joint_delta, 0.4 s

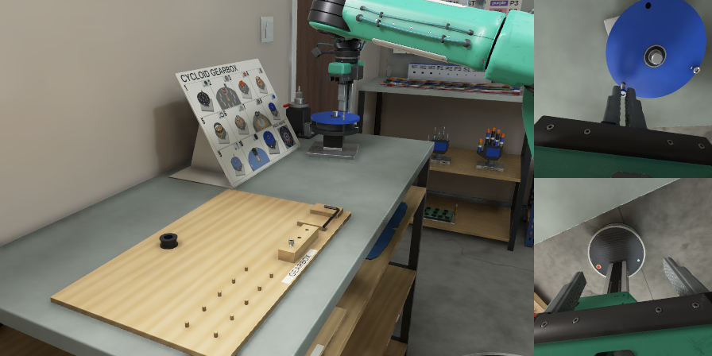R joints 142 42 -100 125 -44 89 -100, 347 -140 377, 0 1 -100, 0 -100 -1, 110. L joints 103 9 -103 79 -76 82 -115, 625 -34 152, 0 0 -100, -3 -100 0, 8. Torso joints 619. Base. Camera -23 1126 403, 59 -74 -33, -78 -62 0

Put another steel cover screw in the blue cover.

L493499496500494493502492 B500500500
